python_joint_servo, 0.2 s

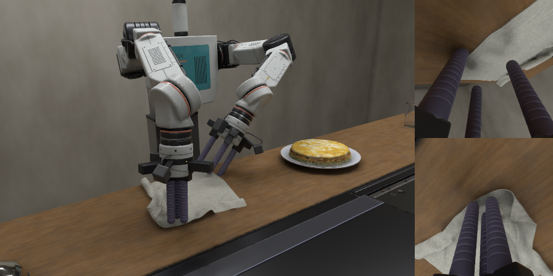R joints 108 11 -4 40 14 -71 6, 821 -413 15, 10 -11 -99, 8 -99 12, 14. L joints 95 1 68 62 -30 -53 111, 663 -239 25, -4 -62 -78, 84 -45 31, 62. Torso joints 699. Camera 1353 -635 360, -83 47 -29, 51 86 -5
right.servo_j([1.885, 0.185, -0.068, 0.699, 0.251, -1.244, 0.104])
right.gripper.move(0.014)
left.servo_j([1.666, 0.010, 1.189, 1.075, -0.517, -0.921, 1.946])
left.gripper.move(0.062)
torso.move(0.699)

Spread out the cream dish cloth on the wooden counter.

right.servo_j([1.888, 0.168, -0.131, 0.724, 0.179, -1.096, 0.079])
right.gripper.move(0.012)
left.servo_j([1.663, 0.008, 1.186, 1.073, -0.518, -0.921, 1.947])
left.gripper.move(0.063)
